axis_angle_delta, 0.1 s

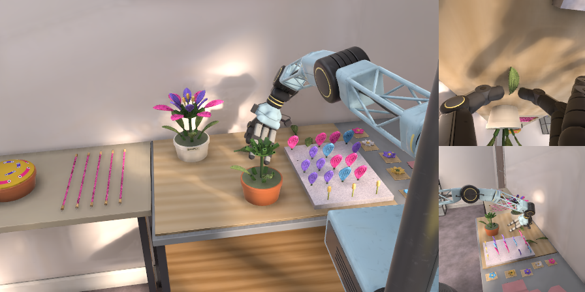R 952 260 32, -9 50 -86, -99 -9 5, 25, tips 0 -26 158, 30 123 159, 0 22 160, -30 122 160. Camera -433 467 864, 86 -6 -51, -9 -100 -3

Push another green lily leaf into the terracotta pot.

position: 0.1 0.0 2.2; rotation: -0.18 -0.98 -0.02 0.1; gripper: 2.1; thumb: 0.0 0.3 0.0; index: 0.0 0.2 -0.2; middle: 0.0 -0.3 0.0; ring: 0.0 0.3 -0.3
